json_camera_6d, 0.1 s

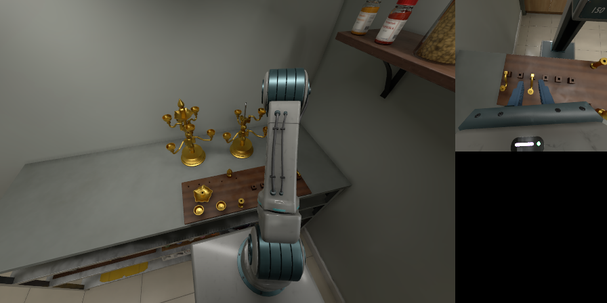R 262 26 803, 23 93 29, -91 31 -28, 30. Base. Camera 783, 0 -66 -75
{"arm": {"position": [0.262, 0.026, 0.803], "rotation": [0.348, 0.195, -0.917, -0.909, 0.311, -0.279], "gripper": 0.030}, "base": [0.000, 0.000, 0.000]}

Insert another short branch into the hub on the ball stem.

{"arm": {"position": [0.271, 0.080, 0.819], "rotation": [0.243, 0.189, -0.951, -0.955, 0.216, -0.201], "gripper": 0.030}, "base": [0.000, 0.000, 0.000]}
